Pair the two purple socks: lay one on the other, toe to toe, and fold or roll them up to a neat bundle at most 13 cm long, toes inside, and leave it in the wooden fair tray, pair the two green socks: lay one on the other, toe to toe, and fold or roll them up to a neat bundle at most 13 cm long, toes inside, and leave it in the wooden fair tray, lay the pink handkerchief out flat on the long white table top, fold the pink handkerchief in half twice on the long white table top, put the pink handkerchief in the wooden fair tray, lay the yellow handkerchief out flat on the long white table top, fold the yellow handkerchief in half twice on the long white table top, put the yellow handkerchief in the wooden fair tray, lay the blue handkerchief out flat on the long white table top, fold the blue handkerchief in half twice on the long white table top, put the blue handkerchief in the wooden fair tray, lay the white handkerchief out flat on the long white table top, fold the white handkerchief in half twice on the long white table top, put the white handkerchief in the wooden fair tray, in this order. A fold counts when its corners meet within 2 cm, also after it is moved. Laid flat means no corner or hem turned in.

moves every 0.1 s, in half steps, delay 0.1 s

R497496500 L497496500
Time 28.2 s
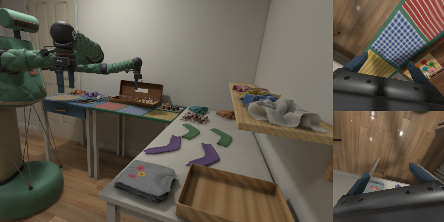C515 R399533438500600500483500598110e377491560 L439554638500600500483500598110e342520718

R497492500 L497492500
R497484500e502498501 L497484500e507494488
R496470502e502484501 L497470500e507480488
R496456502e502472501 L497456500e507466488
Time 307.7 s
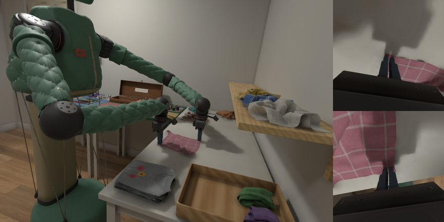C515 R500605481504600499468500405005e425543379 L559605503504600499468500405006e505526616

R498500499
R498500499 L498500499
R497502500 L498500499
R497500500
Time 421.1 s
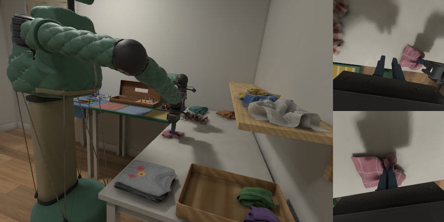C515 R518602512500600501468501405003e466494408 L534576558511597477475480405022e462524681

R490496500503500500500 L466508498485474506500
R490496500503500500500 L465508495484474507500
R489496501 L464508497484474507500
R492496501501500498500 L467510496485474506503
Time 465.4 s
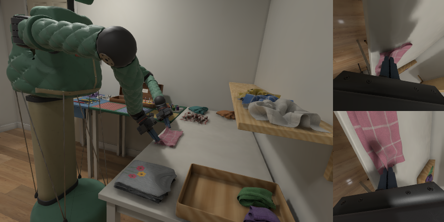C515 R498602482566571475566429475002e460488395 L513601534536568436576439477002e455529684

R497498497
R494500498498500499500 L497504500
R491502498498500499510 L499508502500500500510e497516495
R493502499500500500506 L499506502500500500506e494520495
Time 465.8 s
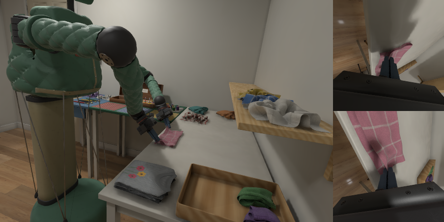C515 R497603482566570475566429475002e460488395 L513602534536568436576439477002e454530684

R496498499500500500508 L497498500500500500508e494518495
Le494514495
R496494499500500500505 L497494500500498500505
Le495514496
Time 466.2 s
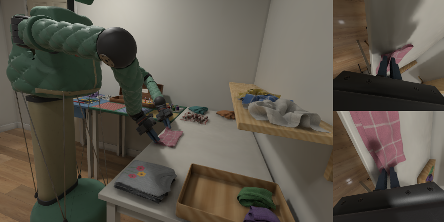C515 R497603482566571475566429475015e460488395 L513602534535568436576439477015e452533684

R496494499 L497496500501500498500
R490494502 L490496502501502498500
R481494505 L485494509501502498500
R471496507 L477494515503504497500
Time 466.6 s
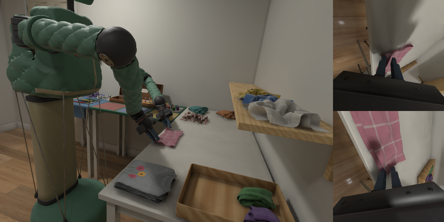C515 R495602482566571475566429475015e460488395 L512602535536568436576439477014e450533685

R468496508500500500504 L475494518503504497504
R471496507 L478494521503504497500
R478494505500502500505 L483494517504504498500
R486492502505510504500 L490492515508510499500
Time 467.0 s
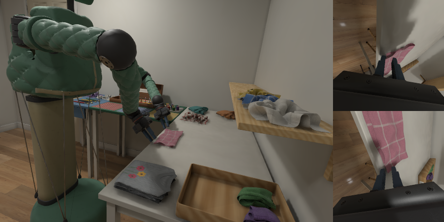C515 R490602484566571475566429475019e460490395 L508601539535568436574438474018e448530688

R493492502511520509500e497504495 L497488513511518499500
R497488503512524510500e495506493 L502484514513522500500
R502482507511526512504 L503478515516524500500
R504478508513526513500 L505474517516524500500
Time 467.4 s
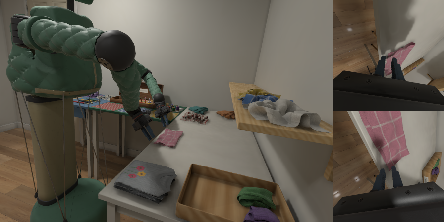C515 R489600485558576472566435462024e459491394 L508599542528574438569440460018e452520690

R504474511514526511500 L505470517514524498500
R504472511514526511500 L506468518514524498500
R507472513512524510503 L507468516516522500500
R509472515511524512500 L509468518516522500500
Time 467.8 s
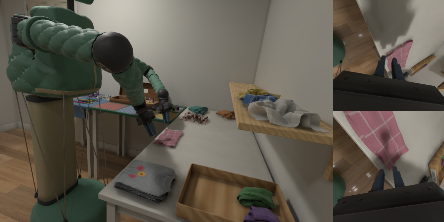C515 R490595487545584469562446444027e457492392 L510594546518580443560445442018e455514690

R507474516511526512500 L507470516514522501500
R507476516514526511500e500506500 L509472518514524501500
R507480513514524511500e500508503 L510474516514524498500
R508480512513526506500e499514502 L511476514512522494500
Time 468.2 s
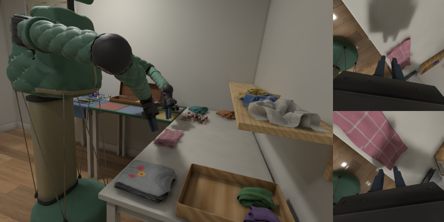C515 R492591490534589470556455430027e457493392 L512589550510585448551451429018e457511690

R507482513514526501503e497520503 L511478514510522490500
R510484513513528500500e499516502 L513478513509524489500
R511484514513528500500e499520504 L514480511509524489500
R511484514513528500500e499522504 L518480512509524489500
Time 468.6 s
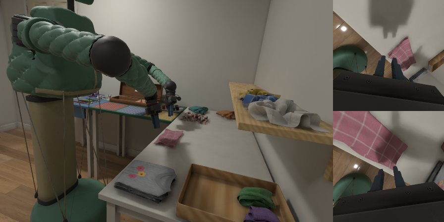C515 R494587493526593473542464417030e456495391 L515585553506588454536454418018e458508690

R513486513514526498500 L518480512509522489500
R514484514514528498500 L518480512509522489500
R514484514513528500500 L520480511509524489500
R513486516513526500503 L522482510508524491500
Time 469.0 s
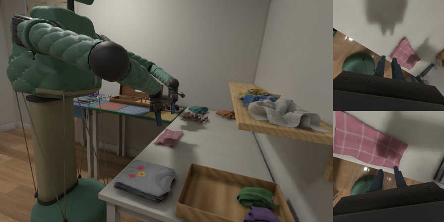C515 R498585497521595478524473407030e455499391 L519581556506591458518458411018e460507689

R516488515514526498500 L522484510508524491500
R516488515514526498500 L524482509509522489500
R516488515513528500500 L524482509509522489500
R519488515513528500500 L525484507509524489500
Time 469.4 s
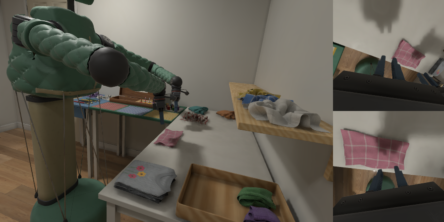C515 R502582501516597484503483401033e455504392 L525577558506593463497463407018e462506688

R519488515513528500500 L527484509509524489500
R517488517514526498500 L527484509509522489500
R517490517514526498500 L528486507509522489500
R520490516513526500500e504516514 L528486507509524489500
